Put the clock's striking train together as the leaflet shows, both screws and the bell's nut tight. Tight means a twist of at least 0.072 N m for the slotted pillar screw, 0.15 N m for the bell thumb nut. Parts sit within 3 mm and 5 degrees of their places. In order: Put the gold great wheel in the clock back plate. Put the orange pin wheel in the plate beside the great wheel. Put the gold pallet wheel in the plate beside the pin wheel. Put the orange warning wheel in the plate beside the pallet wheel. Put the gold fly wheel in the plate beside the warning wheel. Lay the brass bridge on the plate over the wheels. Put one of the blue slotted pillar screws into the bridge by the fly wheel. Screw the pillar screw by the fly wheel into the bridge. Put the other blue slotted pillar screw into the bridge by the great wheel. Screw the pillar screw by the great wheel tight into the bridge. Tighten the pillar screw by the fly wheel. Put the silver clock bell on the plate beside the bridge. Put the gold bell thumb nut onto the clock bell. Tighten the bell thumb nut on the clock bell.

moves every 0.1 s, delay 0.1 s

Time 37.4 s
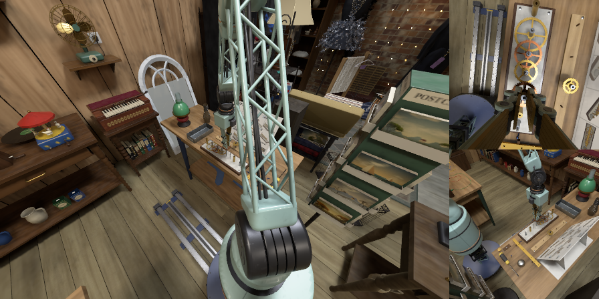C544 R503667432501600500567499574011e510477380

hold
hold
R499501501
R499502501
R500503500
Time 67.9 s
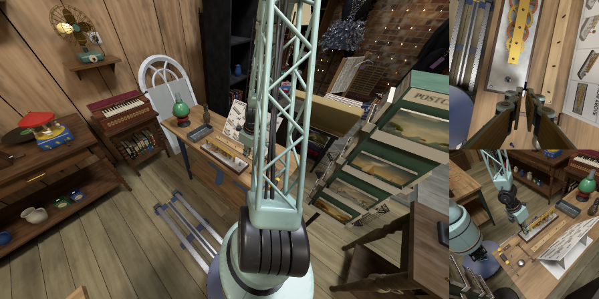C544 R534671416501597523559481578008e533473376

R471499541515481488500
R474499538515482485500
R478498533514483482500
R482498529512483478500
R486497520511485474500
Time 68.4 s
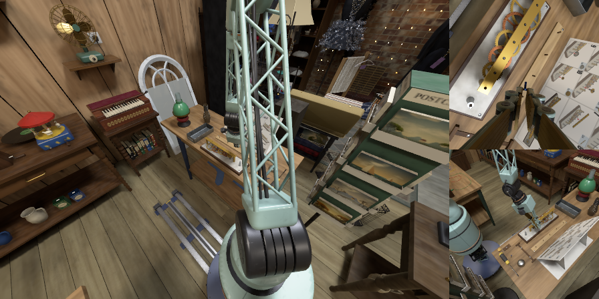C544 R521670436514587547521451585008e514478382

R490497512509487471500
R493499503506489468500
R496501496504491467500
R496502489502493466500
R497500483500495465500
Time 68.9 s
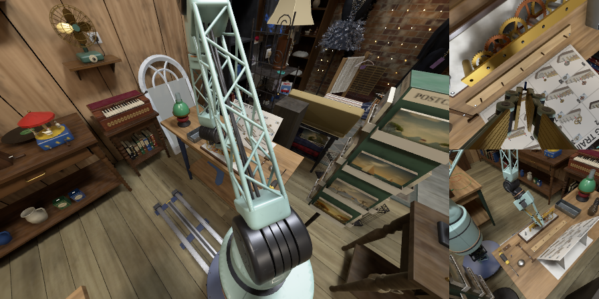C544 R517669439542567561473445579008e484492389

R496498478499496465500
R497497474498497465500
R496496470496498465500
R494496468496499465500
R495502469496499468500
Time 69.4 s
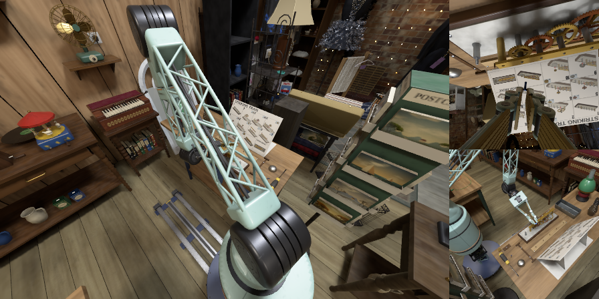C544 R514667427568537563442476578008e448517392

R497512474496500474500
R499518483497501483500
R499519493
R500513499
R501506500
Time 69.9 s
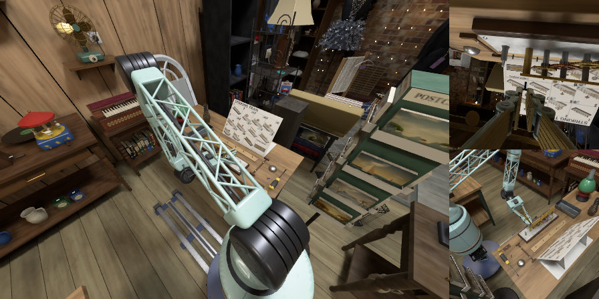C544 R513674418576517562437500578008e425545392

hold
hold
R500500499500500500500
hold
R499502499
